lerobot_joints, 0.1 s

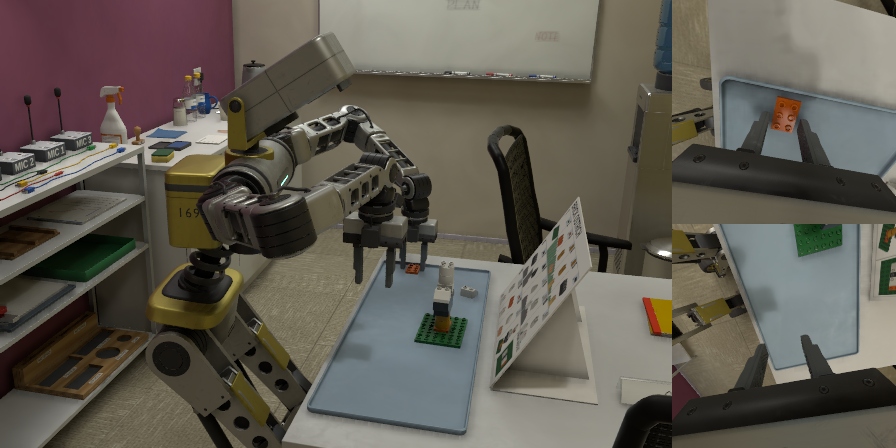R joints 113 59 -97 129 -72 93 -12, 323 -207 190, 0 0 -100, 99 -15 0, 46. L joints 105 62 -124 114 -92 67 -48, 388 283 23, 0 0 -100, 99 -15 0, 39. Torso joints 310. Base. Camera 411 -1484 742, -12 94 -33, 99 13 1
{"right_j1.pos": 113.5, "right_j2.pos": 59.5, "right_j3.pos": -96.9, "right_j4.pos": 129.4, "right_j5.pos": -72.4, "right_j6.pos": 93.1, "right_j7.pos": -11.5, "right_grip.pos": 42, "left_j1.pos": 104.7, "left_j2.pos": 61.5, "left_j3.pos": -124.5, "left_j4.pos": 113.9, "left_j5.pos": -92.4, "left_j6.pos": 67.5, "left_j7.pos": -47.7, "left_grip.pos": 36, "t1.pos": 310.3, "forward.pos": 0.0, "left.pos": 0.0, "turn_left.pos": 0.0}

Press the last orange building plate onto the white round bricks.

{"right_j1.pos": 113.5, "right_j2.pos": 59.5, "right_j3.pos": -96.9, "right_j4.pos": 129.4, "right_j5.pos": -72.4, "right_j6.pos": 93.0, "right_j7.pos": -11.5, "right_grip.pos": 42, "left_j1.pos": 104.7, "left_j2.pos": 61.5, "left_j3.pos": -124.5, "left_j4.pos": 113.9, "left_j5.pos": -92.4, "left_j6.pos": 67.5, "left_j7.pos": -47.7, "left_grip.pos": 0, "t1.pos": 310.3, "forward.pos": 0.1, "left.pos": 0.0, "turn_left.pos": 0.0}
